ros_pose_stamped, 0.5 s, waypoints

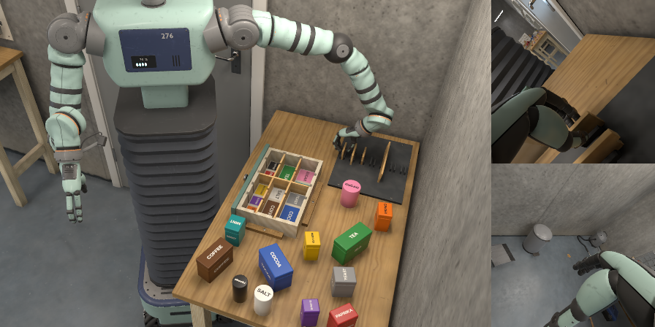R 427 -192 265, 0 0 -100, 100 0 0, 81, tips 13 -10 103, 18 89 104, 3 90 105. L 6 617 37, 1 0 -100, 44 90 0, 14, tips 13 -26 105, 17 -52 105, 3 -52 105. Base. Camera 1251 149 1136, -73 6 -68, 8 100 1
right_pose: {position: {x: 0.4267, y: -0.1921, z: 0.2647}, orientation: {x: -0.707, y: -0.707, z: 0.001, w: 0.000}}
right_gripper: {position: 0.0806}
right_thumb: {thumb_x: 0.0126, thumb_y: -0.0103, thumb_z: 0.1033}
right_index: {index_x: 0.0178, index_y: 0.0890, index_z: 0.1043}
right_middle: {middle_x: 0.0034, middle_y: 0.0896, middle_z: 0.1053}
left_pose: {position: {x: 0.0058, y: 0.6166, z: 0.0370}, orientation: {x: 0.228, y: 0.974, z: -0.001, w: 0.003}}
left_gripper: {position: 0.0138}
left_thumb: {thumb_x: 0.0128, thumb_y: -0.0257, thumb_z: 0.1045}
left_index: {index_x: 0.0175, index_y: -0.0521, index_z: 0.1049}
left_middle: {middle_x: 0.0030, middle_y: -0.0521, middle_z: 0.1053}
base: {forward: 0.0000, left: 0.0000, turn_left: 0.000}

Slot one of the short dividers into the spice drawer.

right_pose: {position: {x: 0.4263, y: -0.1920, z: 0.2648}, orientation: {x: -0.707, y: -0.707, z: 0.001, w: 0.000}}
left_pose: {position: {x: 0.0058, y: 0.6167, z: 0.0373}, orientation: {x: 0.226, y: 0.974, z: 0.002, w: 0.002}}
left_gripper: {position: 0.0006}
left_thumb: {thumb_x: 0.0128, thumb_y: -0.0336, thumb_z: 0.1046}
left_index: {index_x: 0.0175, index_y: -0.0463, index_z: 0.1050}
left_middle: {middle_x: 0.0030, middle_y: -0.0441, middle_z: 0.1054}
